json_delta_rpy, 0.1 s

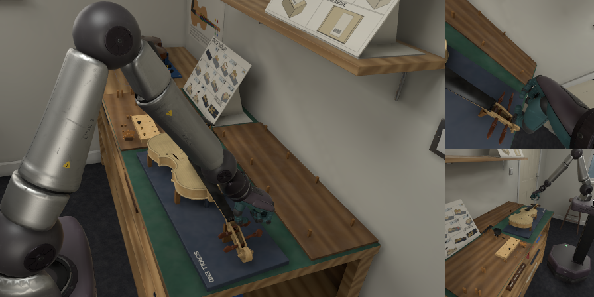R 542 113 116, 0 0 -100, 100 6 0, 7, tips 18 31 107, 18 63 109, 7 43 75, -10 40 66, -22 40 59. Base. Camera 158 -529 775, 35 78 -52, 93 -36 8

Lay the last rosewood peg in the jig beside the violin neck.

{"arm": {"grip": 0.50, "thumb": {"thumb_x": 0.5, "thumb_y": -15.1, "thumb_z": 6.6}, "index": {"index_x": 0.8, "index_y": 15.7, "index_z": 4.2}, "middle": {"middle_x": -0.1, "middle_y": 18.8, "middle_z": 20.1}}}
